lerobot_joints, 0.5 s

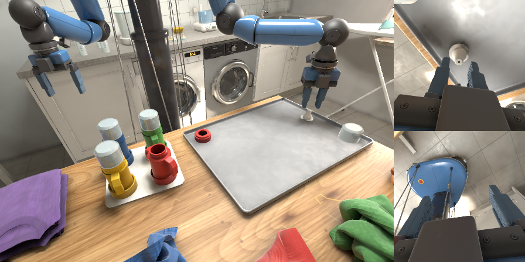R joints 9 -21 133 0 -112 -9, 289 -250 182, 0 0 -100, 0 -100 0, 94. L joints 54 16 74 0 -90 -71, 344 585 73, 0 0 -100, -29 -96 0, 32. Torso joints 808. Base. Camera 928 167 423, -81 1 -58, 7 100 -7
{"right_j1.pos": 9.3, "right_j2.pos": -21.2, "right_j3.pos": 133.2, "right_j4.pos": 0.0, "right_j5.pos": -112.0, "right_j6.pos": -9.3, "right_grip.pos": 100, "left_j1.pos": 54.3, "left_j2.pos": 16.3, "left_j3.pos": 73.7, "left_j4.pos": -0.1, "left_j5.pos": -90.2, "left_j6.pos": -71.2, "left_grip.pos": 34, "t1.pos": 807.8, "forward.pos": 0.0, "left.pos": 0.0, "turn_left.pos": 0.0}

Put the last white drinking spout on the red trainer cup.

{"right_j1.pos": 9.4, "right_j2.pos": -21.2, "right_j3.pos": 133.2, "right_j4.pos": 0.0, "right_j5.pos": -112.0, "right_j6.pos": -9.4, "right_grip.pos": 100, "left_j1.pos": 54.2, "left_j2.pos": 16.6, "left_j3.pos": 70.8, "left_j4.pos": -0.2, "left_j5.pos": -87.4, "left_j6.pos": -71.1, "left_grip.pos": 34, "t1.pos": 807.8, "forward.pos": 0.0, "left.pos": 0.1, "turn_left.pos": 0.0}
